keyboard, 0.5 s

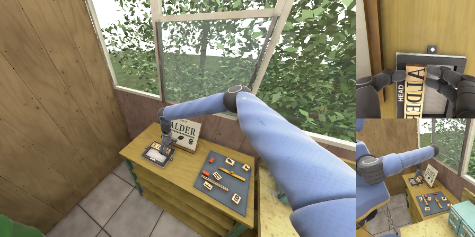R -85 778 632, 0 100 -3, -47 -3 -88, 41, tips 0 -31 159, 15 32 161, -15 32 161. Camera 1658, 0 58 81, 100 0 0

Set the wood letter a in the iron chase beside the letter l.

> d1 r11 q1 z7 thumb 0 -10 3 index 0 7 2 middle 0 7 2
